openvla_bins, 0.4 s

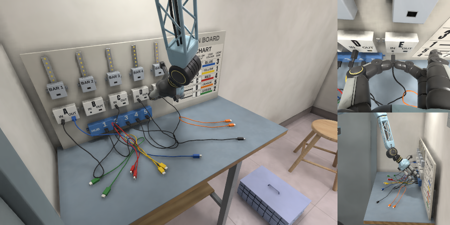R -33 -79 807, -31 22 92, 88 -30 37, 3, tips 0 -16 159, 30 102 174, 0 11 161, -30 95 176. Camera 505, -3 -86 -51

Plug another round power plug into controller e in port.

125 126 133 128 128 128 0 128 127 129 128 128 128 128 130 129 128 128 128
